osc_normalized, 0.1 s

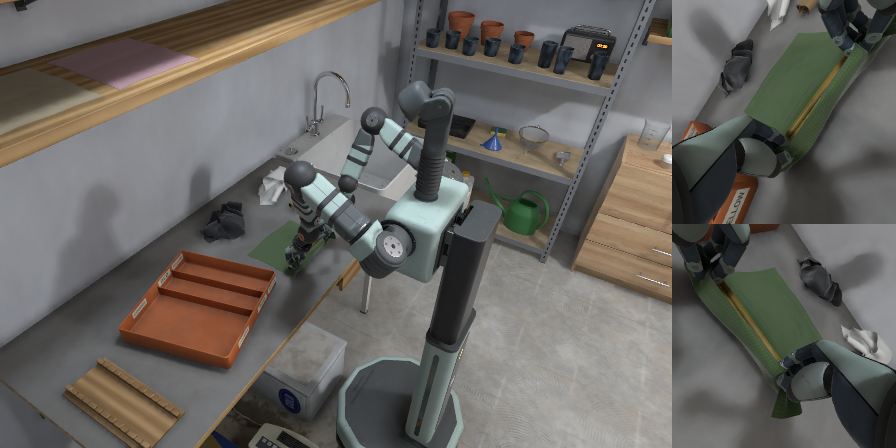R 432 -81 894, -19 2 -98, 98 11 -18, 0, tips 12 45 99, 19 50 105, 3 49 105, -10 44 102. L 434 82 892, -21 -1 -98, -97 13 20, 0, tips 11 -43 101, 18 -50 106, 4 -50 104, -10 -45 102. Base. Camera -281 1060 2039, 40 -67 -62, -85 -53 3

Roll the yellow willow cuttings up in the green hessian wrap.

[0.023, 0.002, 0.002, -0.003, 0.072, 0.001, 1.00, 0.000, 0.000, 0.000, 0.000, 0.000, 0.000, 0.000, 0.000, 0.000, 0.000, 0.000, 0.000, 0.028, 0.003, 0.001, 0.005, 0.077, -0.001, 1.00, 0.000, 0.000, 0.000, 0.000, 0.000, 0.000, 0.000, 0.000, 0.000, 0.000, 0.000, 0.000, 0.000, 0.000, 0.000]
